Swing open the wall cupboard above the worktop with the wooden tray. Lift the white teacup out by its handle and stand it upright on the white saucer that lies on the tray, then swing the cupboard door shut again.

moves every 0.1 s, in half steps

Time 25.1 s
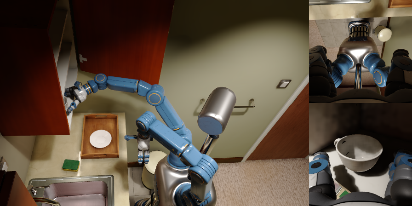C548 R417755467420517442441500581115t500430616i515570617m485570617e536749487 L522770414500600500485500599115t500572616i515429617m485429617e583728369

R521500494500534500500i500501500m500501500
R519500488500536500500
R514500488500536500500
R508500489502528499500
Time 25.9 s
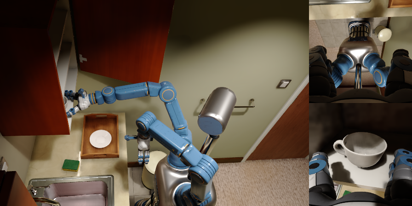C548 R421755462405518476475500597115t500428615i515570618m485571617e550740487 L522770414500600500485500599115t500572616i515429617m485429617e583728369

R502500495500518500500e494518537
R502498490500520500500
R502496486501522502500
R500496482500526500500
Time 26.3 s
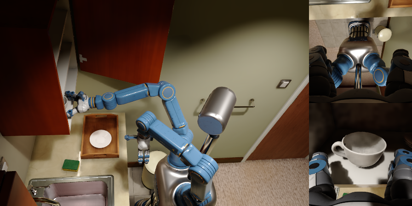C548 R422755461402518491491500600115t500428615i515570618m485571617e548742491 L522770414500600500485500599115t500572616i515429617m485429617e583728368

R498496483500532500500
R497498486500536500500
R495500487500536500500
R494500488500536500500
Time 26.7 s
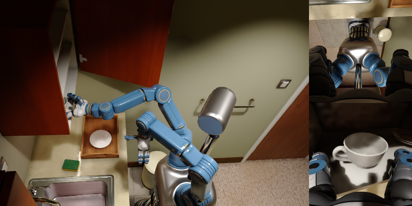C548 R421755457403518516517500599115t500428615i515570617m485571617e541744485 L522770414500600500485500599115t500572616i515429617m485429617e583728369

R494500488501538502500
R495500489501536502500
R494500492500534500500
R492500497500528500500
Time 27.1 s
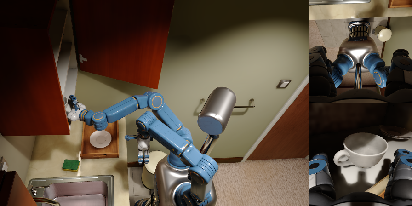C548 R419755454412518544545500589115t500428615i515570617m485571617e531748476 L522770414500600500485500599115t500572616i515429617m485429617e583728369

R494500501500522500500
R497500508500516500500
R503500514
R515498521500498500500
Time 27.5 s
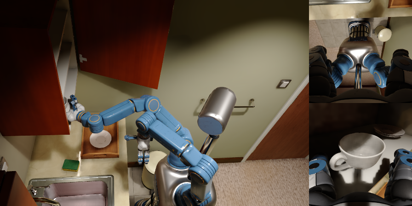C548 R419756457416518552553500585115t500428615i515570617m485571617e528751471 L522770414500600500485500599115t500572616i515429617m485429617e583728369

R527498527499492498500
R532498528499488498500
R532498528496484497500
R531498529497482495500
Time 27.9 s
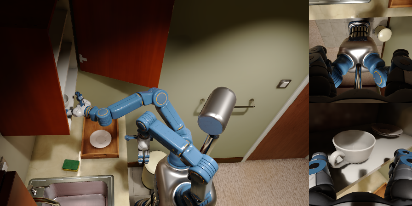C548 R425755463412520543544500590115t500428615i515570617m485571617e537745480 L522770414500600500485500599115t500572616i515429617m485429617e583728369

R531498529498482496500
R528500533498482496500
R524500537498480496500
R516500537498482496500
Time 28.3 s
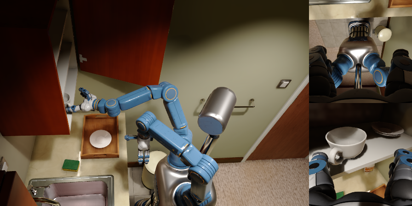C548 R431755470407522530530500595115t500428615i515570617m485571617e550739486 L522770414500600500485500599115t500572616i515429617m485429617e583728369

R512498532500486496500
R507498514501492497500
R504498498499496498500
R503498489
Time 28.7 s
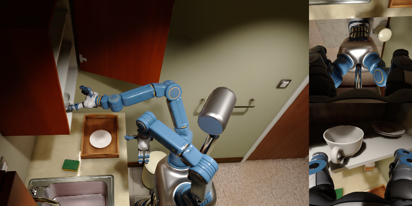C548 R432755473406524524525500597115t500428615i515570617m485571617e555737488 L522770414500600500485500599115t500572616i515429617m485429617e583728369

R503498489
R504498494
hold
hold
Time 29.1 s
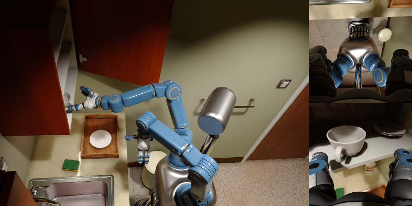C548 R433755472406524524525500597115t500428615i515570617m485571617e555737488 L522770414500600500485500599115t500572616i515429617m485429617e583728368

R499498494501506497500t500501501i500498500m500497500
R497498490502510495500t500508501i500492500m500492500
R498498487502512495500t500513501i500488500m500488500
R498500487500512496500i500489500m500489500
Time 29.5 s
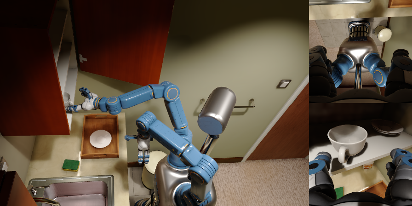C548 R432755469409527531532498595103t500436617i515562618m485562618e552738486 L522770414500600500485500599115t500572616i515429617m485429617e583728368

R496498488500512496500t500509499i500490499m500489499
R498498487501512493500t500509499i500490500m500489500
R498498487501512493500t500510499i500490499m500489499
R497498490502512495500t500510500i500489500m500488500
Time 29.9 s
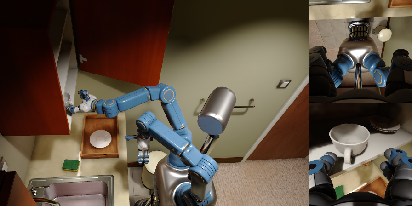C548 R432754467414532539540496591081t500447616i515551618m485550617e547740484 L522770414500600500485500599115t500572616i515429617m485429617e583728369

R497500490502512495500t500511500i500489500m500488500
R498498487501512493500t500511500i500488500m500488500
R498498487501514493500t500511500i500488500m500488500
R498498487502514495500t500512500i500488500m500488500
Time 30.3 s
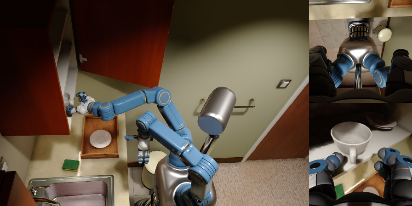C548 R431754464419535547548493588060t500457616i515540618m485539617e540742479 L522770414500600500485500599115t500572616i515429617m485429617e583728369

R497498490502512495500t500512500i500488500m500488500
R497498490500512496500t500513500i500488500m500488500
R499498489500512496500t500512500i500489500m500492500
R499498489502510495500t500506498i500495498m500496498
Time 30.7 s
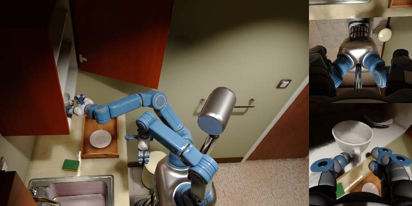C548 R430754462426538555556491582032t500472616i515527618m485526618e535745474 L522770414500600500485500599115t500572616i515429617m485429617e583728369

R493500495502506495500t500503500i500497500m500498500
R489500501t500503499i500498499m500498499
R493500504t500508497i500494498m500494498
Rt500502500i500498500m500499500
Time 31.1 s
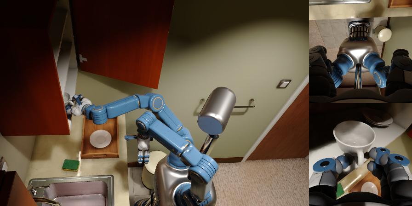C548 R428754462428540557558489581024t500477615i515523616m485523616e532747472 L522770414500600500485500599115t500572616i515429617m485429617e583728368

Rt500502500i500498500m500499500
Rt500505498i500496499m500496499
Rt500502501i500497501m500497501
R497498504499500503500t500503501i500497501
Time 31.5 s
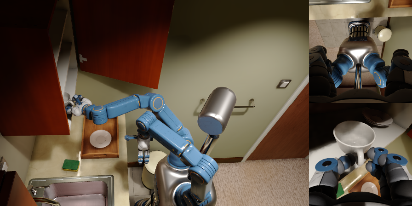C548 R429754462428539557558489581019t500480614i515521616m485521616e532747472 L522770414500600500485500599115t500572616i515429617m485429617e583728369

R496498506i500497501m500498501
R496500505t500503501i500495500m500496500
R495500503t500504500i500495500m500495500
Rt500505500i500495500m500495500
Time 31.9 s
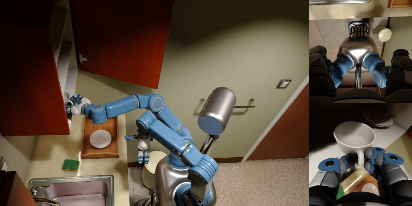C548 R427754463427539557558490581013t500482616i515517618m485518617e531747472 L522770414500600500485500599115t500572616i515429617m485429617e583728369

Rt500505500i500494502m500495500
Rt500505500i500493502m500494501
Rt500505500i500492501m500494503
Rt500501500i500495500m500493502
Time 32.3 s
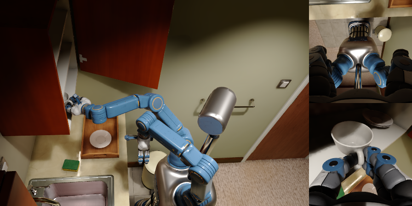C548 R427754463427539557558490581005t500486617i515513621m485514621e531747472 L522770414500600500485500599115t500572616i515429617m485429617e583728369

Rt500500499i500498498m500492499
Rt500503498i500497498m500493498
Rt500508496i499494497m500495497
Rt500512494i499491497m501493496
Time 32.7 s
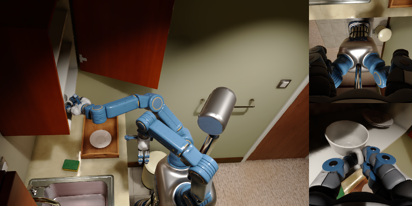C548 R427754463427539557558490581002t500487616i516511620m484511621e531747472 L522770414500600500485500599115t500572616i515429617m485429617e583728369

Rt500513493i499489496m501492495
R502494499t500511494i499489495
R500490500i499489494m500490494
R500486500t500509494
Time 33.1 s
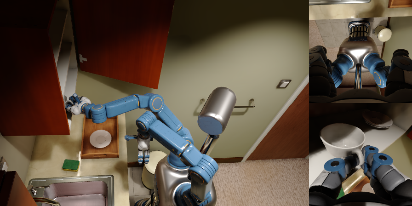C548 R427753463427539557558490581000t500489616i516511621m484511620e531747472 L522770414500600500485500599115t500572616i515429617m485429617e583728369

R502482499i498489494m501490495
R502476499
R503476501
R503484501
